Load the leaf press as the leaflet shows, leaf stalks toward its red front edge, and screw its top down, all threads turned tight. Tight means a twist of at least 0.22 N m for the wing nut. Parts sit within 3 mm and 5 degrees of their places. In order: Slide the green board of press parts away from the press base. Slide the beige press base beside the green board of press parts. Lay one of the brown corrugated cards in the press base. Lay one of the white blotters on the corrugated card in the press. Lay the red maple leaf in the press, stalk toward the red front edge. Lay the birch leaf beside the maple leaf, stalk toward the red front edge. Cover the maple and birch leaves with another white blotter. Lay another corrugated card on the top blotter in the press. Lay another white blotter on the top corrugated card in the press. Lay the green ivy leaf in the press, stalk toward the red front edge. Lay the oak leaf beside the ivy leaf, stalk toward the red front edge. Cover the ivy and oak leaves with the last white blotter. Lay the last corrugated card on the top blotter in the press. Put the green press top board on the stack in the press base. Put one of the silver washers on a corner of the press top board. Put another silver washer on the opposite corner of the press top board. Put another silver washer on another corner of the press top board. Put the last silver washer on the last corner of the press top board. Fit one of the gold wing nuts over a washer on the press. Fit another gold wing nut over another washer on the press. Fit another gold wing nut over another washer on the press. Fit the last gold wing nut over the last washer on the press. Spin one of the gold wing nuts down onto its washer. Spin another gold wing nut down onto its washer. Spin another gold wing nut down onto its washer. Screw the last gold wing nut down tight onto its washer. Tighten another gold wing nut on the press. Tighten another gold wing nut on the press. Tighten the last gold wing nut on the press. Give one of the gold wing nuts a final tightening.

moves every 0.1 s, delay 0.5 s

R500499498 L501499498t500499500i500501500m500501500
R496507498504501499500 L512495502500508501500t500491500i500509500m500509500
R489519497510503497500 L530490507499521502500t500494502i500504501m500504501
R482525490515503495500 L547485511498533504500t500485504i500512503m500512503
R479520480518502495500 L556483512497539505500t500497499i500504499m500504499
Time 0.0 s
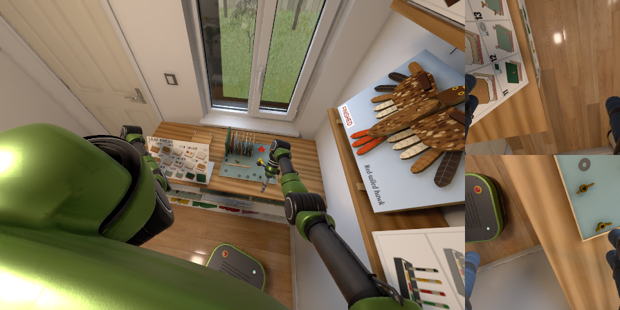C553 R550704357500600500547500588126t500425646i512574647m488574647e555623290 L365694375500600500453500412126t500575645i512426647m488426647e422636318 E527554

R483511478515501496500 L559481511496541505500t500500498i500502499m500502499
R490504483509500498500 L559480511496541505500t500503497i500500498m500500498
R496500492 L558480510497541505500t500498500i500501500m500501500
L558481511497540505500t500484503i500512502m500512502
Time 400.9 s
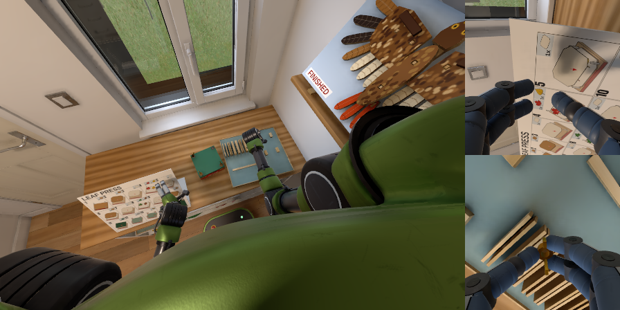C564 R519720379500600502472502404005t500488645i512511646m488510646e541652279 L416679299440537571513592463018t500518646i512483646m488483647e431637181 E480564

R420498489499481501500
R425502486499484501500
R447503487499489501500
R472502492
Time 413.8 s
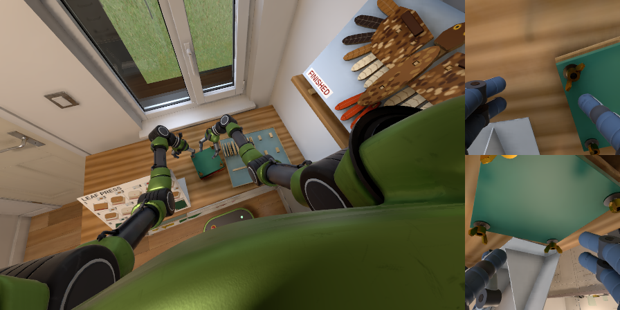C564 R459712356459571443579497439074t500454646i512545646m488545647e529645302 L426714357496600500600504502074t500546646i512455646m488455647e431643273 E480564

R500520499
R501516499
R501511499
R502511497
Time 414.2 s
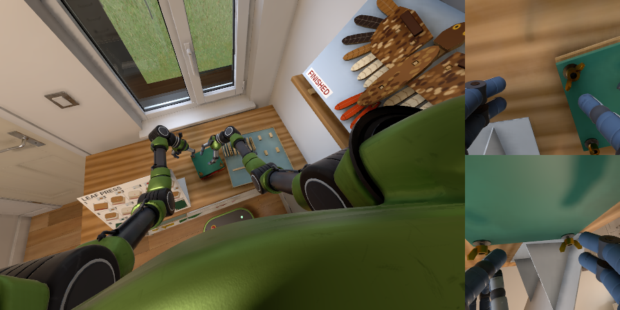C564 R457720353447564445566490425074t500454646i512545646m488545647e531647299 L426713357496600500600504502074t500546646i512455646m488455647e431642273 E480564

R502511497t500497500i500499501
hold
Rt500496500
hold
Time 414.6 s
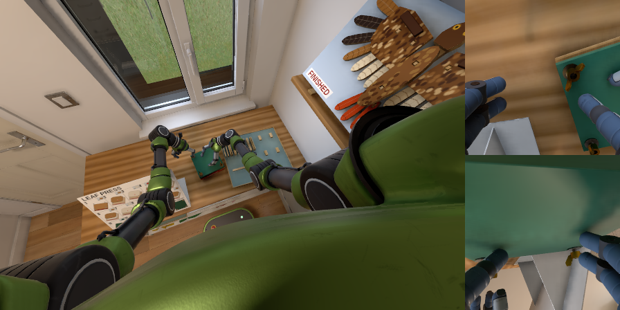C564 R457724354446564445566491425072t500456645i512546646m488545647e530645302 L425713357496600500600504503074t500546646i512455646m488455647e430642274 E480564

Rt500494500
Ri500497501
Rt500493500
Rt500493501i500497502 L500500501
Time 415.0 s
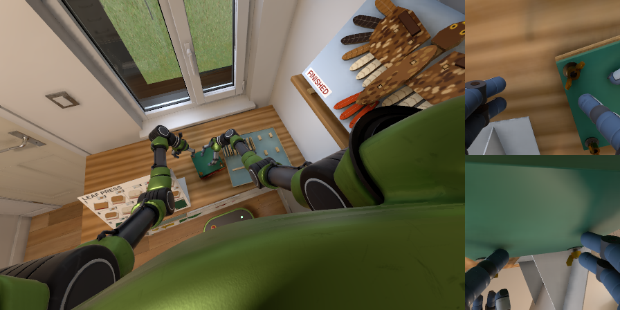C564 R457724355446563445566491425072t500457645i512547646m488545647e529645304 L425714358496600500600504503074t500546646i512455646m488455647e430642275 E480564

Rt500492501 L500500502
Ri500497502
Rt500491500i500497501
Rt500491500i500497501
hold
Rt500490500i500497501
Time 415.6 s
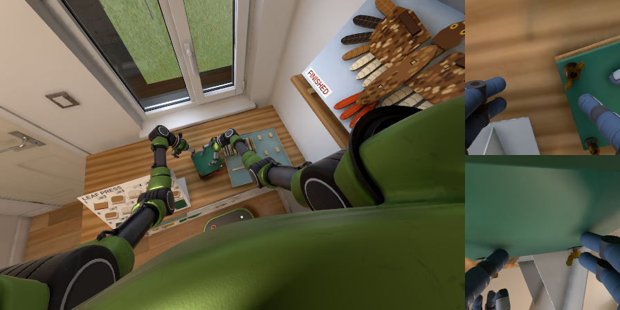C564 R457724355446563445566491425072t500456645i512546647m488545647e529645304 L425714358496600500600504503074t500546646i512455646m488455647e430642275 E480564

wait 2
Rt500489500
hold
Ri500497500
Rt500489499
Rt500488499
hold
L500502501
Ri500498501 L501508502
L501514503500499499500
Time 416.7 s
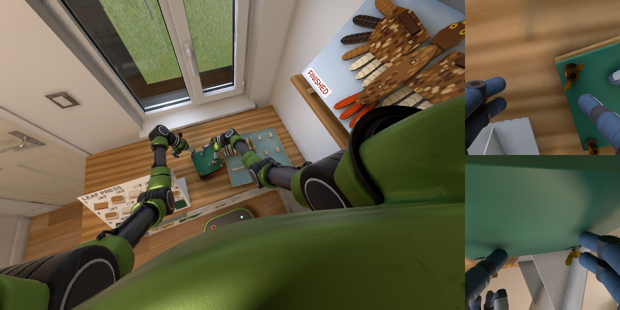C564 R457724355446563445566491425073t500455646i512545647m488545647e529645304 L425713358496600500600504502074t500546646i512455646m488455647e430642276 E480564

L501519502
L500519501
Rt500492500 L500515500500500500500
Rt500493500 L498509499
Rt500494500 L491504496
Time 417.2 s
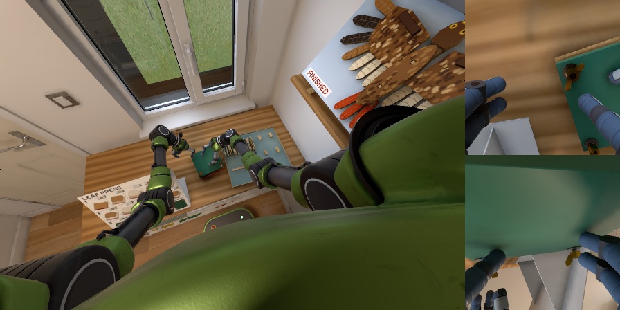C564 R457724355446563445566491425075t500452645i512545646m488545647e529645304 L425715358496600500600504502074t500546646i512455646m488455647e430642276 E480564

Rt500503500i500496500m500497500 L484501494
Rt500508500i500494500m500495500 L478500500
Rt500511500i500492500m500493500 L479500508
Ri500492500m500496500 L484500518
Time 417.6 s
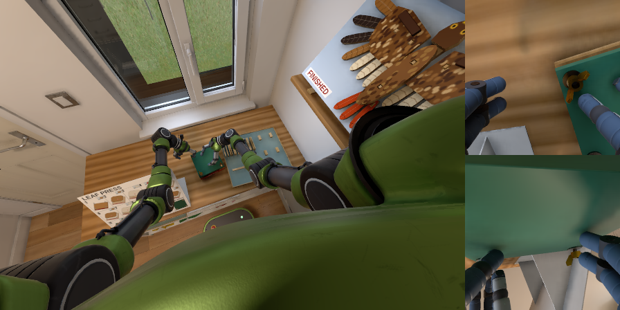C564 R457724355446563445565491425078t500451645i512546646m488545647e529645304 L426721358497600500600503503074t500546646i512455646m488455647e429641278 E480564

Rt500507500i500493500m500499500 L492500524t500496500
Rt500505500i500494500m500502500 L503499525
R503512494t500503501i500494501m500503500 L513499522t500497500
Rt500502501i500495501m500503500 L522499513
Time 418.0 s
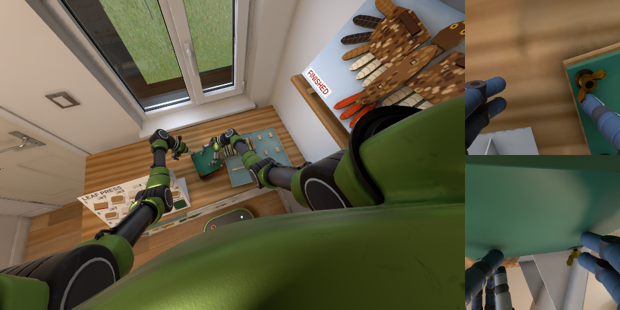C564 R457724355446564445565491425075t500452645i512547646m488541647e529645304 L420721358497600500600503503077t500549646i512455646m488455647e427640279 E480564

Rt500501501m500503500 L525500503
Ri500495501 L523500491t500503500
Rt500500501 L518501482
L508501476t500505499
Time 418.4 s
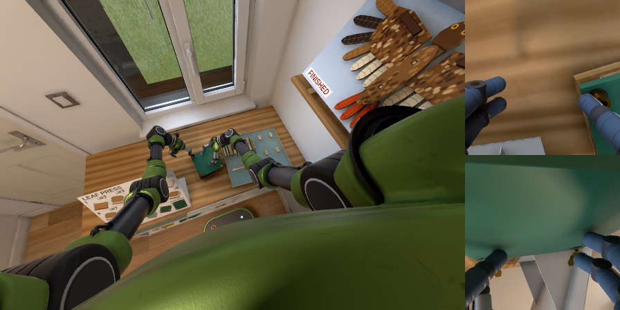C564 R457724355446564445565491425072t500455645i512548646m488540647e530645304 L419721364497600500600503503072t500544646i512455646m488455647e426634287 E480564

Rm500501500 L498501475t500505499
Ri500496501 L487501479t500504499
L479501486t500502500
L475501497
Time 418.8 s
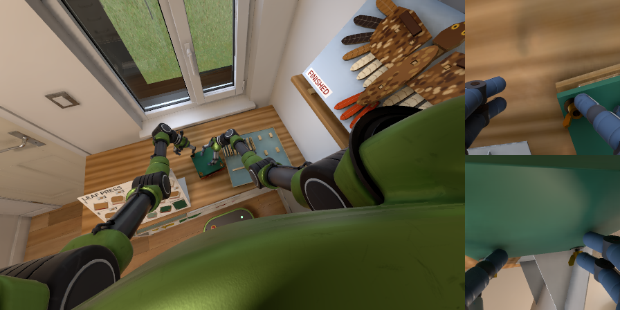C564 R457724355445563445565491425073t500455645i512549646m488543647e529645304 L426721365497600500600503503070t500542646i512455646m488455647e429637284 E480564

Rm500501500 L477501507t500498501
L483500517t500496501
Rt500499500 L491500524t500494501
Rt500499500 L501499527t500493501
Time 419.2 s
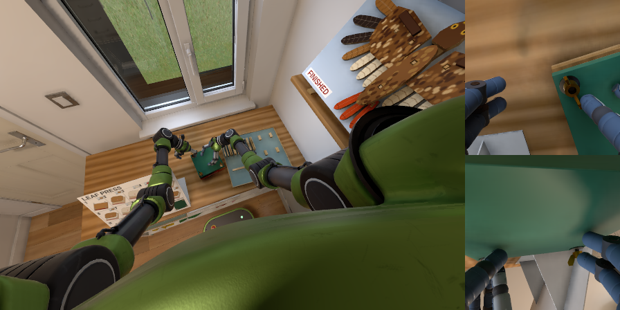C564 R456724355445563445565491425074t500455645i512548646m488543647e529645304 L425721358497600500600503503077t500549645i512455646m488455647e429641277 E480564

Rt500501500 L511500525
Rt500500501 L521500516t500498500
R503512494 L525500505
L524500492t500502499
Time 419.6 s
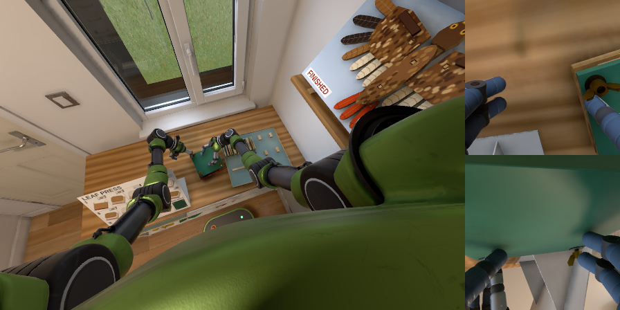C564 R457724355445564446565491425074t500455645i512548646m488544647e529645304 L419722359498600499600503502079t500551645i512455646m488455647e426637283 E480564

Rt500499500 L519500483t500504500
R503511494 L509501477t500505500
R503511494 L499501475t500506500
L488502478
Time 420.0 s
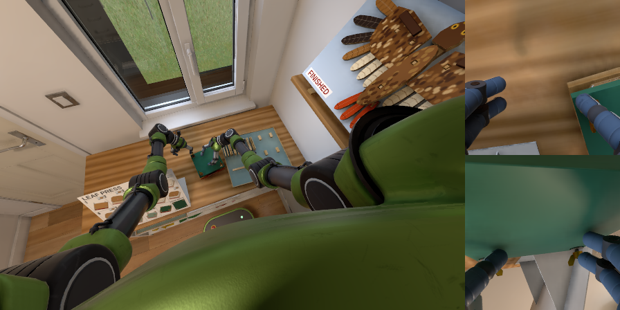C564 R457724355445564445565491425074t500456645i512549646m488544647e529645304 L423721366497600500600503503070t500542646i512455646m488455647e427633288 E480564

L480501485
L476501496
L477500506t500498500
L482500516t500496500
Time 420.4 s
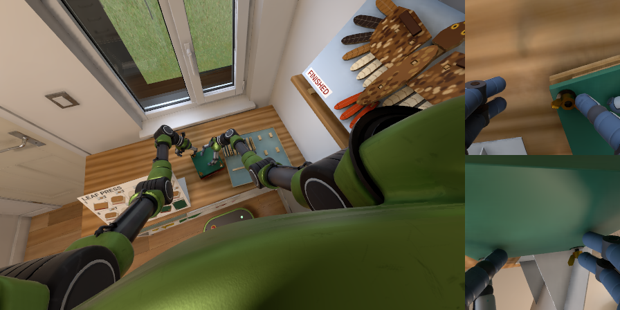C564 R457724355445563445565491425074t500455645i512548646m488544647e529645304 L427721362497600500600503503072t500545646i512455646m488455647e430640280 E480564

L489500523t500495500
R503512495 L500499527t500494500
L510500525t500496500
L520500517t500498500
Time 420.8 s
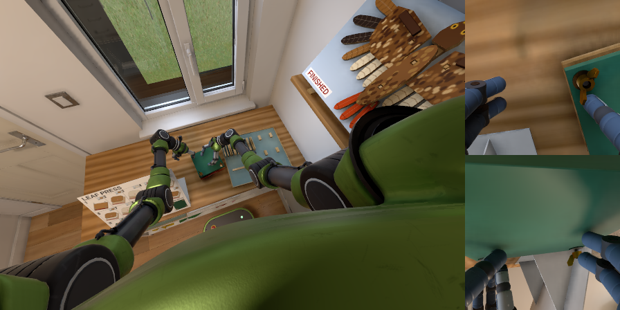C564 R457724355446564445565491425075t500454645i512547646m488544647e529645304 L421722357497600500600503503079t500551645i512455646m488455647e427640278 E480564

L525500506
L525500493t500502501
L520500484
R503511494 L511501477t500505501
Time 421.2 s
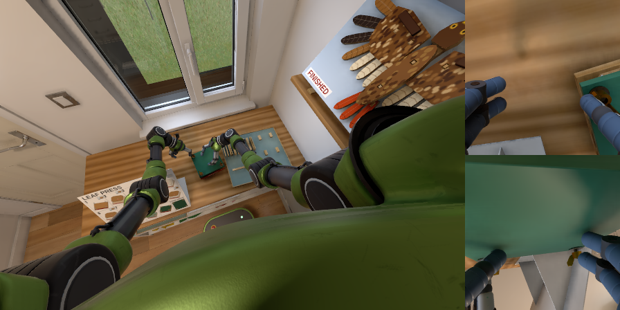C564 R457724355446564445565491425074t500455645i512548646m488544647e529645304 L419722365497600500600503503072t500544645i512455646m488455647e425633288 E480564

L500501475t500505500
L489501477
L481501484t500502499
L476501494
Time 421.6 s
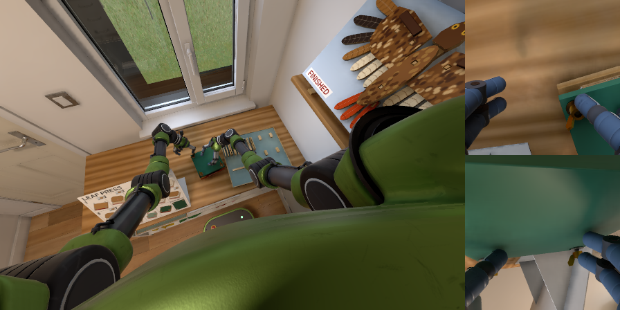C564 R457724355446563445565491425074t500455645i512548646m488544647e529645304 L426722365497600500600503503070t500543646i512455646m488455647e429636285 E480564

L476501505t500498500
L480500515t500496500
L488500523t500494500
L499499526
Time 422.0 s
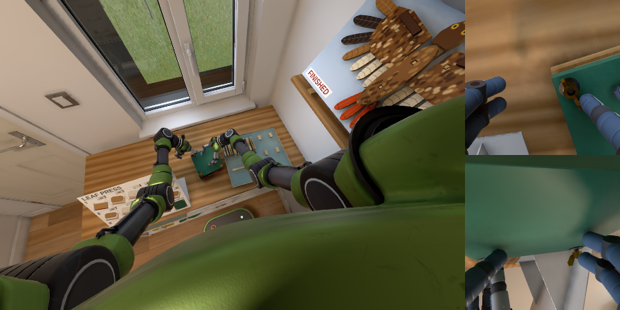C564 R457724355446563445565491425074t500455645i512548646m488544647e529645304 L424722357497600500600503503077t500549646i512455646m488455647e429641277 E480564

L510499525t500495500
L520500517
L525500507
L525500495t500502501
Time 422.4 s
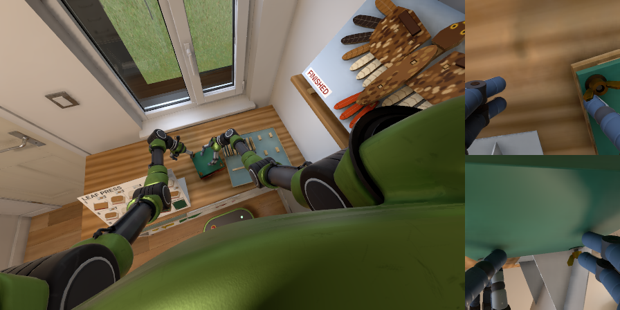C564 R457724355446564445565491425074t500454645i512548646m488544647e529645304 L419722359497600499600503503078t500551645i512455646m488455647e426637282 E480564

L520500485t500504501
L512501478t500505501
L502501475t500505500
L491501479t500504500
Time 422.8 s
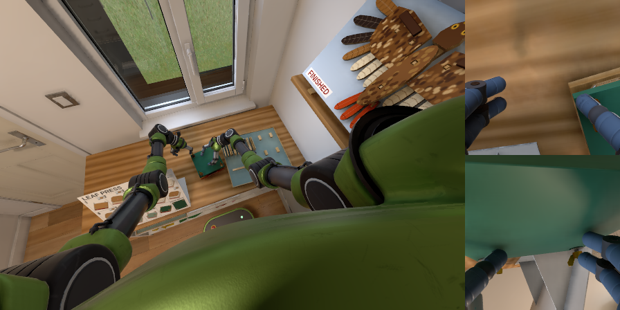C564 R457724355446564445565491425074t500455645i512548646m488544647e530645304 L422722366497600500600503503070t500542645i512455646m488455647e427633289 E480564

L484501485t500503500
L486501492
L492501496t500498500
hold
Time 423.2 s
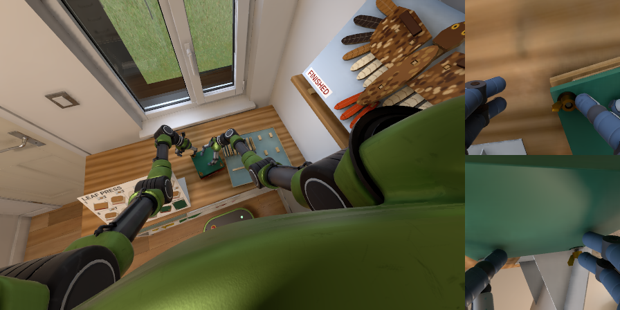C564 R457724355446564445565491425074t500455645i512548646m488544647e529645304 L427722362497600500600503503072t500545646i512455646m488455647e430639280 E480564

Lt500495500
Lt500494499
Lt500493499
hold
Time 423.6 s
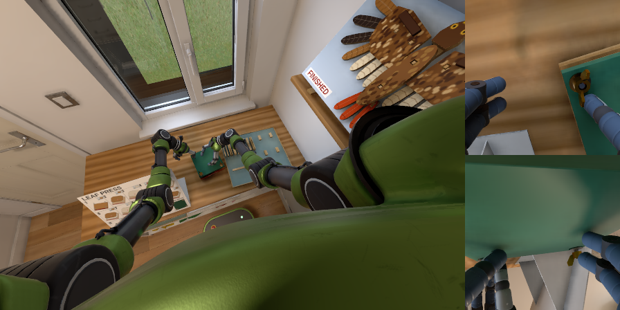C564 R457724355446564445565491425074t500455645i512548646m488544647e529645304 L423722357497600500600503503079t500551646i512455646m488455647e429641277 E480564

L500493500t500494500
L501484499t500494500
L502474499502506502500
L503468498504513504500t500495500
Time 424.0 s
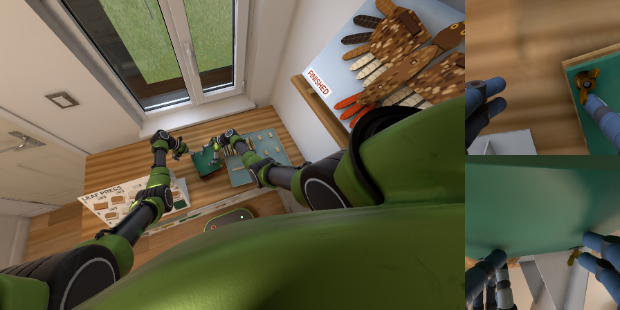C564 R457724355446564445565491425074t500455645i512548646m488544647e529645304 L423722357497600500600503503076t500549645i512455646m488455647e429641277 E480564

L506469497506524508500t500500501
L508475494508532511500t500503501
L511482493510537513500
L512487491510539513500
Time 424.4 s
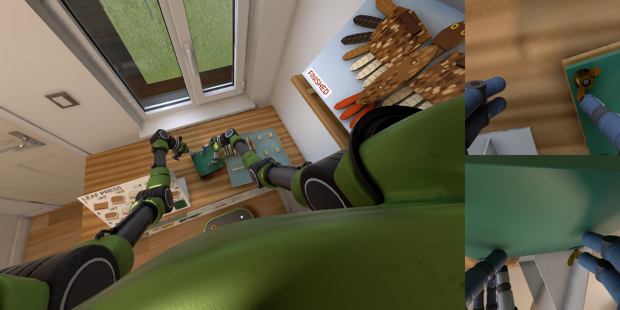C564 R457724355446564445565491425074t500455645i512548646m488544647e529645304 L423718357496600500600504502071t500544645i512455646m488455647e429642275 E480564

L513491490509539513500
L514494490509540514500
L514496489508540514500
L515497489508540513500
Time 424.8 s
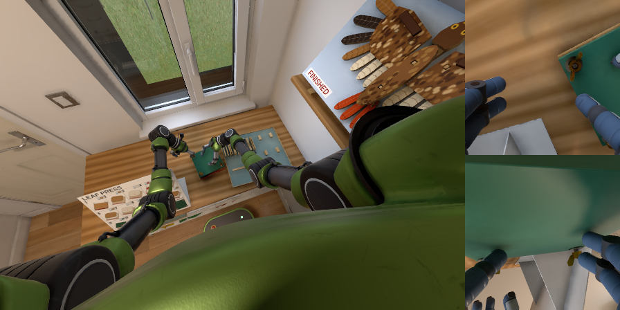C564 R457724355446564445565491425074t500455645i512548646m488544647e529645304 L425710356489599510596513476072t500544646i512455646m488455647e433645270 E480564

L515498488507541513500
L515499488506541512500
L515500488504541512500
L516500489503541511500
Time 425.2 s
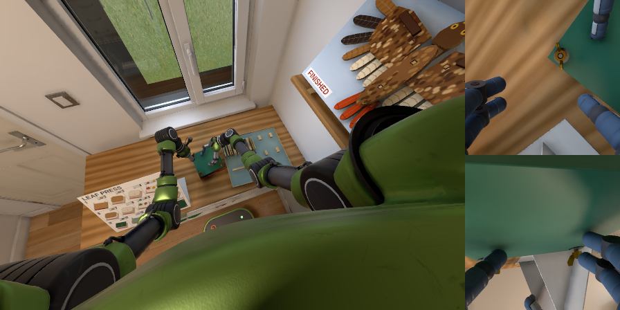C564 R457724355446564445565491425074t500455645i512548646m488544647e529645304 L429707353482594528573532439073t500545646i512455646m488455647e437648261 E480564

L516501489502542511500
L516501489501542510500
L515502488500542510500
L515503487499542509500
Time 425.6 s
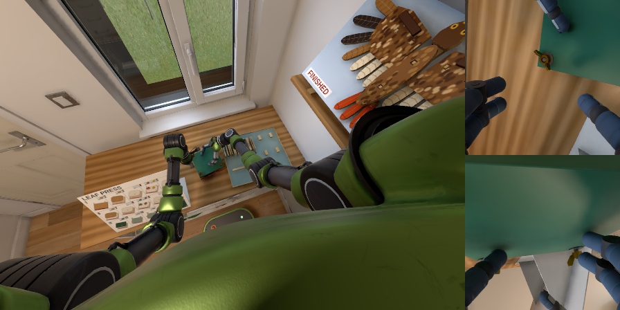C564 R457724355446564445565491425074t500455645i512548646m488544647e529645304 L435705349487588545526547416073t500545646i512455646m488455647e440651253 E480564

L514503487499543509500
L514503486498543509500
L513503486497542510500
L512502486496542510500
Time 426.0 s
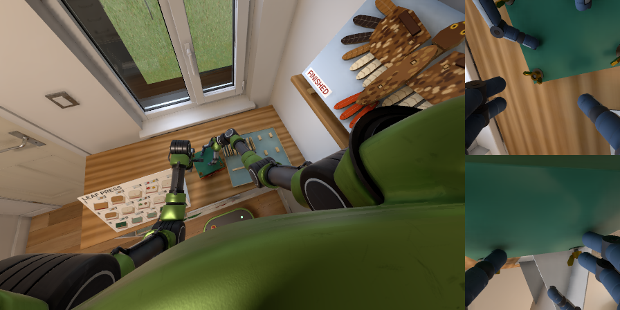C564 R457724355446564445565491425074t500455645i512548646m488544647e529645304 L440706345500587550479549415073t500545646i512455646m488455647e441652246 E480564

L511502485496541511500
L510502485495542511500
L509502485494541512500
L508502484493541513500
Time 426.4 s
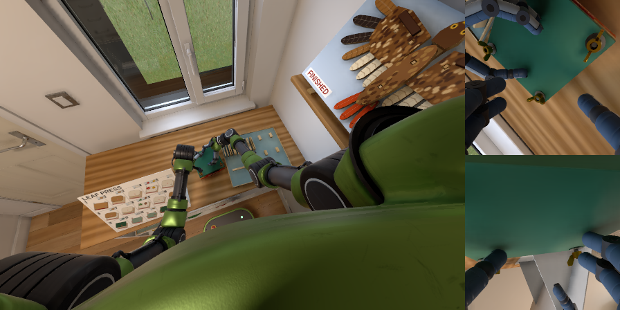C564 R457724355446564445565491425074t500455645i512548646m488544647e529645304 L444707341513588546441544433073t500545646i512455646m488455647e441653241 E480564

L508503484493541513500
L507504483493541513500
L508505483493540513500
L508507483493540514500
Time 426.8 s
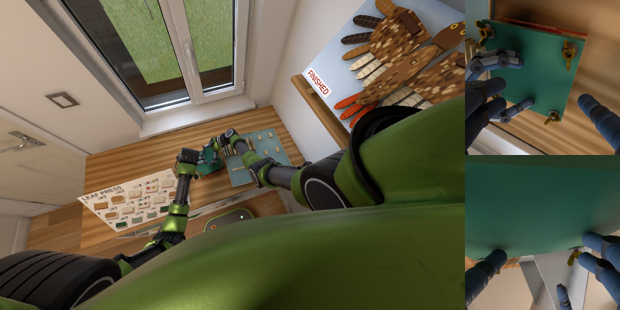C564 R457724355446564445565491425074t500455645i512548646m488544647e529645304 L449707335521593530409530473073t500545646i512455646m488455647e441653238 E480564

L509511483492540514500
L509515483492540513500
L507513487493531510500
L504508493
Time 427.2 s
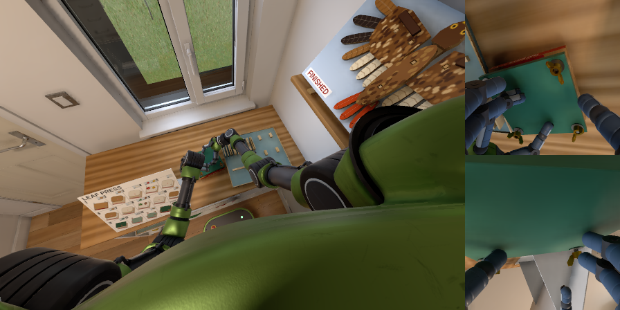C564 R457724355446564445565491425074t500455645i512548646m488544647e529645304 L451709329517598513403515517073t500545646i512455646m488455647e441653235 E480564

L502503498499507502500
hold
hold
hold
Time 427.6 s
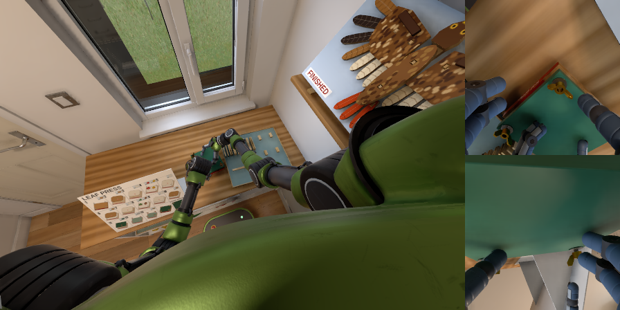C564 R457724355446564445565491425074t500455645i512548646m488544647e529645304 L454713323504600499418504557073t500545646i512455646m488455647e440653231 E480564

L499506500
L498513501
L498519501499500499500
L499520501
